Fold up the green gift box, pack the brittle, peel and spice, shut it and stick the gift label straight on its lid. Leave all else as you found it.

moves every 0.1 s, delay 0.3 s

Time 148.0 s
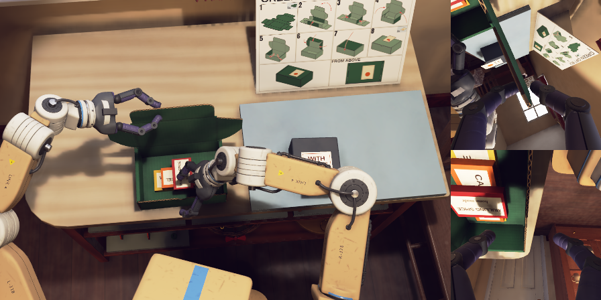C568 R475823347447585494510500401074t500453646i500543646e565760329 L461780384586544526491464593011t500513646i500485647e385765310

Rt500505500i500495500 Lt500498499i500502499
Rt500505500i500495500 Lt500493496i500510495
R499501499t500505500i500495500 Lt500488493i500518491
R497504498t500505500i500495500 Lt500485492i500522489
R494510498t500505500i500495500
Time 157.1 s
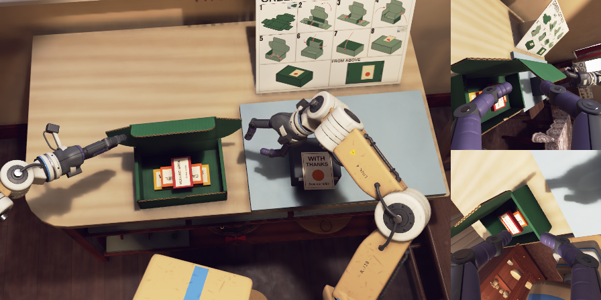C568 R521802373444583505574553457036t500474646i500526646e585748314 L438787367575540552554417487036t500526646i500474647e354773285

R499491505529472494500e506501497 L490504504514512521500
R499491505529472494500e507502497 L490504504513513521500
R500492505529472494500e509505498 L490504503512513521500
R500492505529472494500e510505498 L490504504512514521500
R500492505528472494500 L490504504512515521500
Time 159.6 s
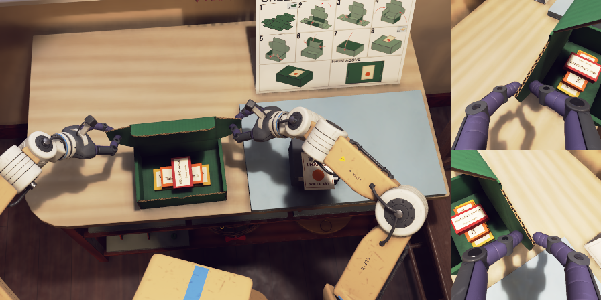C568 R509805388440572535548497588011t500488646i500515646e586752317 L433805379551572547566503425007t500512646i500488647e370758296

Rt500503499i500497499 Lt500493496i500513493
Rt500507496i500488495 Lt500488493i500521489
Rt500512493i500480490 Lt500485492i500521488
R500499495500504500500t500514492i500479489 L501498496500495500500i500520489
R500499489501512500500t500515493i500479490 L503499489501487501500
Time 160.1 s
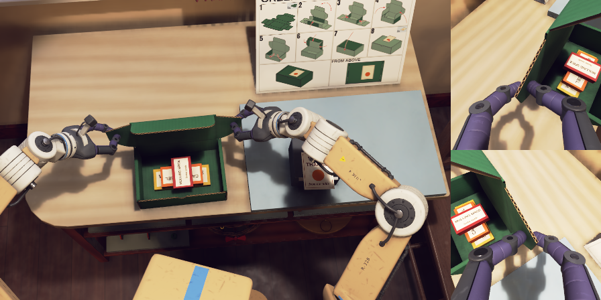C568 R508805388440572535548497588004t500493647i500513647e586752317 L433805379551572547566503425001t500509646i500491646e370758296

R499499485501518499500t500514493 L504499485501482501500i500520490
R497499484501519499500 L506499484501481500500t500487494
R495499485500519500500 L508500486501481500500
R493500484500519500500 L510500486500482500500
R491500484501519500500e475482497 L512500486500482500500
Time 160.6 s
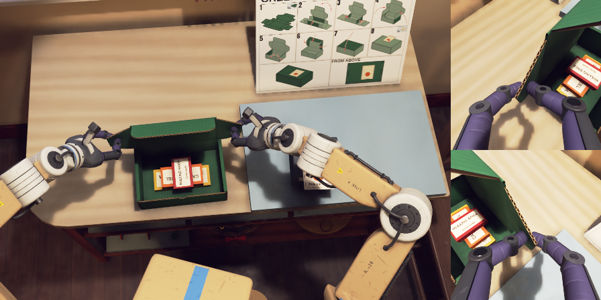C568 R508806384448572546564496577000t500495645i500511646e587750314 L434806375540572557579504439000t500508645i500492646e369756294

R488500484500518501500 L514500487500481500500
R486501485500519501500 L517501488500481500500
R483501487500519501500t500511495i500478489 L520501490500481499500e545480509
R481501488500518501500 L521502491500481498500
R480502490500518502500 L521502494501482498500
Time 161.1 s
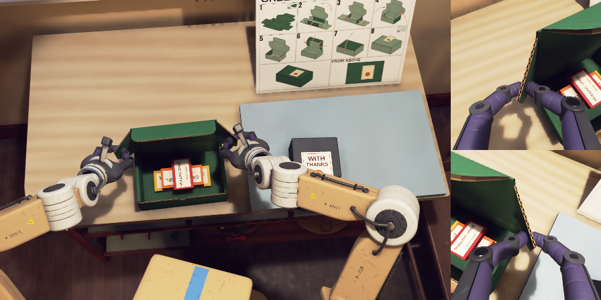C568 R505806376467571562587497550000t500496645i500511646e578742312 L439806369518571568596504471000t500506645i500492646e378749295

R484504491502513506500 L517504494503488495500
R493507490505504511500 L508507491507497490500
R499510488506497513500 L503510488508503488500
R501512488504493511500t500512493i500481490 L502512488506506490500
R502513488502492509500 L501514488504507492500
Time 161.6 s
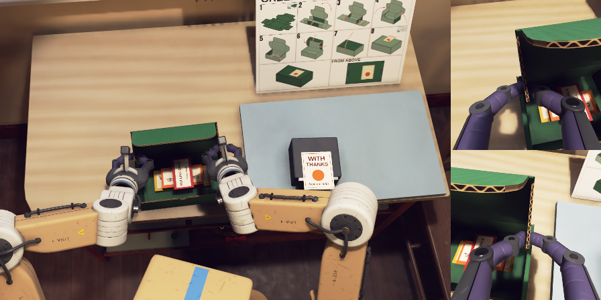C568 R497808371481568571597503523000t500495645i500509645e557736311 L448808365503567574600497499000t500507645i500493645e399741299

R502515489501493507500 L501515488502508494500
R502516490500493506500t500513493i500482492e520515510 L500516489501508495500
R502516491500492505500e524519511 L500518491501508495500
R502516492499492505500 L500517492500507495500t500486493i500518492
R502517493498492505500 L499518493499508494500
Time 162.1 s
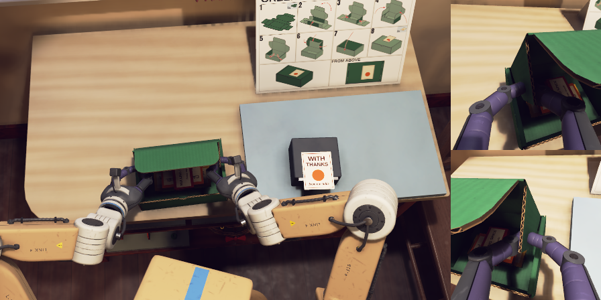C568 R498814365462558572592519534000t500494645i500508644e568741315 L448814359521558579597482487000t500508646i500493645e388747300

R502513495498494504500 L500514495499507495500
R500506497 L500507497
hold
hold
Rt500508497i500491497
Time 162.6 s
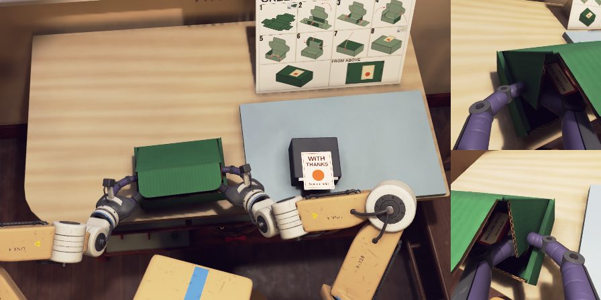C568 R499822362449555566586526544000t500493646i500509644e582753320 L448822356535554576593473476000t500508646i500493645e373760300

Rt500499500i500499500
Rt500498500i500502500
Rt500496499i500504500
Rt500487500i500512501
Rt500481500i500522501
Rt500485500i500523501 Lt500485492i500517492
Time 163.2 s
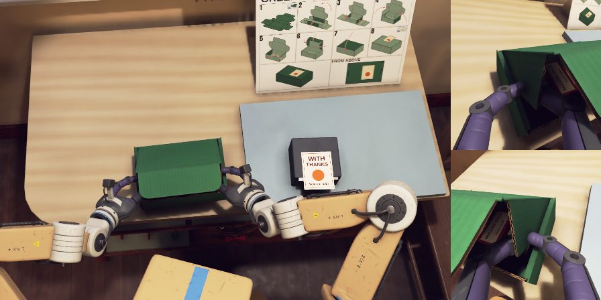C568 R499822361449556566586526544002t500491646i500510645e582753320 L448822356535554576593474476000t500508646i500493645e373761300

Ri500509501
Ri500499501
hold
hold
hold
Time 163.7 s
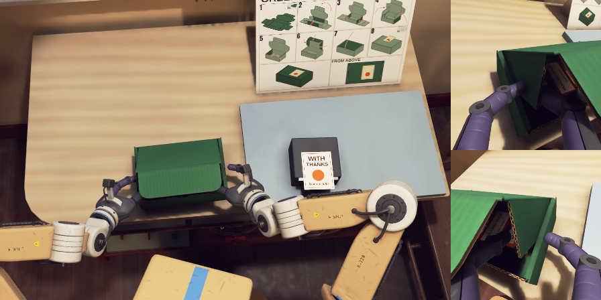C568 R499822361449556565586527544042t500473646i500532646e582754320 L448822356535554576593474476000t500508646i500493645e373761300

R504497496495497502500
R509493490487492505500
R514491488484490508500
R518492490485491508500
R521494494486492507500
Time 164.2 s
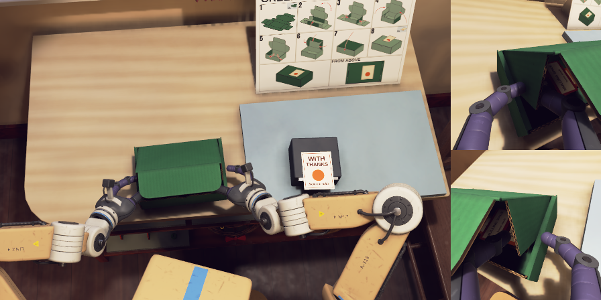C568 R500822360446558560584531545038t500473646i500527647e586755319 L447822356535554576593473476000t500508646i500493645e373761300

R522495497488493506500
R519494498485498508500
R513490498480505510500 Lt500484491i500516493
R506486499474511512500
R500483500469516514500e500498499
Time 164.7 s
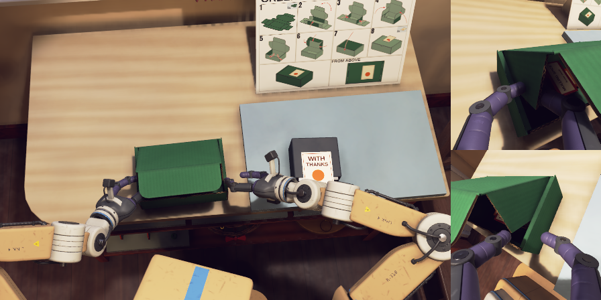C568 R509819356432563537572551546038t500473646i500527647e607766308 L448822356535554576593474476000t500508646i500493645e373761300

R497482500466519515500
R497481500465520514500
R497481500465519512500
R497481500463519512500
R497481499463518511500
